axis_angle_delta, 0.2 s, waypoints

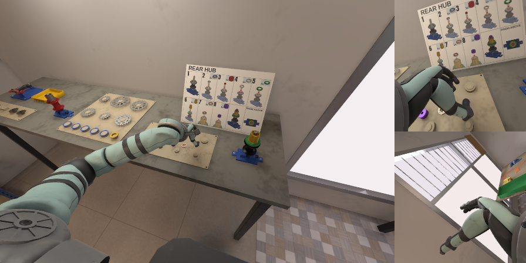R 345 -274 588, 96 27 9, 28 -96 -4, 81, tips 13 -10 103, 18 89 104, 3 90 105. L 520 166 71, 18 -47 -87, -93 -36 0, 26, tips 13 -11 91, 13 -64 91, 5 -37 62. Base. Head 18 41. Camera 110 27 548, 67 24 -70, 31 -95 -2

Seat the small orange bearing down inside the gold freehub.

right position: 0.0 0.0 0.0; rotation: 0.58 0.20 -0.79 0.1
left position: -0.3 3.9 -2.2; rotation: 0.71 0.24 0.66 3.7; gripper: 2.4; thumb: 0.0 -0.3 0.0; index: 0.0 0.1 0.0; middle: 0.0 0.1 0.0
base: 0.0 0.0 0.0
